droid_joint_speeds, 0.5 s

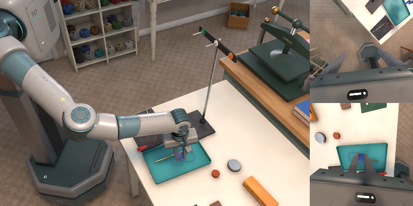R joints 69 33 -81 60 -103 72 -82, 760 -303 112, 9 7 -99, -94 -33 -11, 21. L joints 108 38 -84 117 110 -99 81, 498 157 488, 0 0 -100, 0 -100 0, 128. Torso joints 841. Camera 750 -949 1124, -11 67 -73, 99 17 1

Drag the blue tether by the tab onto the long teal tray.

[-0.26, 0.11, 0.13, -0.08, 0.28, -0.09, -0.01, 1.00, 0.00, 0.00, 0.00, 0.00, 0.00, 0.00, 0.00, 0.00, 0.000]
